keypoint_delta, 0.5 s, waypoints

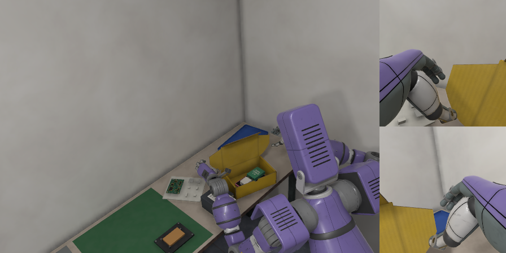R 293 1111 1500, -69 57 44, 20 -43 88, 61, tips 15 9 124, 21 85 126, 4 85 125, -13 86 122. L -45 1151 1374, 23 51 83, 82 36 -45, 62, tips 15 -9 125, 21 -85 125, 4 -85 125, -12 -86 122. Base. Camera 1291, -7 55 83, 99 13 0

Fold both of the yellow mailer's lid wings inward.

R494546511482482491494490501t500500500i500500500m500500500r500500500 L500499499503502500496498503t500500500i500500500m500500500r500500500 B500500500
